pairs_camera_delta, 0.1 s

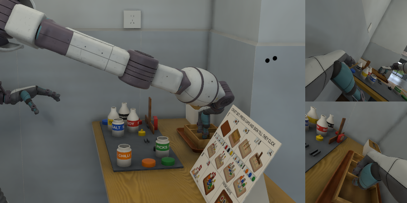R 227 146 1968, -7 95 29, -14 -30 94, 1, tips 21 48 153, 34 68 156, 9 70 154. L -490 9 2049, 84 48 -26, -50 47 -73, 119, tips 21 14 152, 30 -130 154, 6 -130 154. Base. Camera 672, 2 -97 -25

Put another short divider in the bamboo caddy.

R: position x=+1 y=+5 z=+0 rotation rx=-0.1 ry=+0.0 rz=-0.1 grip=-1 thumb thumb_x=+2 thumb_y=+12 thumb_z=-4 index index_x=-2 index_y=-7 index_z=-2 middle middle_x=+0 middle_y=-5 middle_z=-2 | L: position x=+0 y=+0 z=+0 index index_x=+0 index_y=+0 index_z=+0 middle middle_x=+0 middle_y=+0 middle_z=+0 | base forward=+0 left=+0 turn_left=+0.0
